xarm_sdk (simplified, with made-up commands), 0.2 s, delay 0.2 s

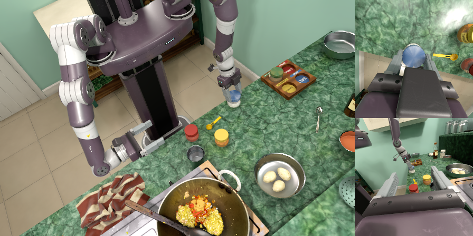R 400 -187 237, 3 100 -1, 100 -3 0, 86. L 357 224 89, 26 2 -96, 11 -99 1, 57. Base. Camera 974 -307 1050, -56 22 -80, 55 82 -16
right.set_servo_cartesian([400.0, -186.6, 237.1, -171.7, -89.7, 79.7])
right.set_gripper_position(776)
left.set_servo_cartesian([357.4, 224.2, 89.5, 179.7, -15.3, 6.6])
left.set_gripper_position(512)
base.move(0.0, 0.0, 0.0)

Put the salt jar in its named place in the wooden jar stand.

right.set_servo_cartesian([400.3, -185.4, 237.2, -172.8, -89.6, 80.8])
left.set_servo_cartesian([399.5, 313.3, 108.4, 179.9, -15.2, 19.9])
left.set_gripper_position(423)
base.move(-0.1, -0.1, 0.0)
